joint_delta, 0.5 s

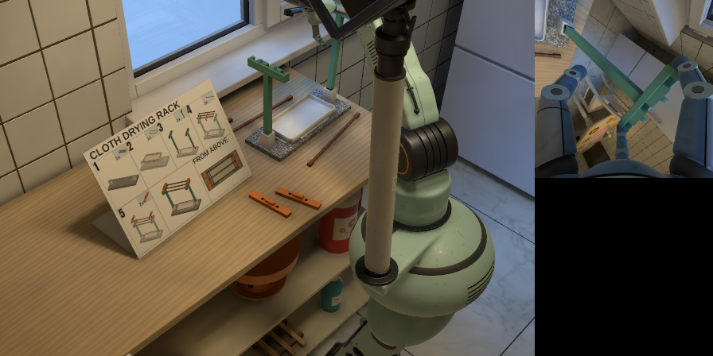R joints 21 35 83 -55 52 100, 540 -382 302, 3 -72 -70, 3 -70 72, 135, tips 0 -66 150, 73 35 146, -72 35 147. Torso joints 317. Base. Camera -539 1035 1289, 51 -54 -67, -72 -69 0

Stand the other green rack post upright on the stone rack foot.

R497505512484491525485t500499500i486498504m514498504 B500500500
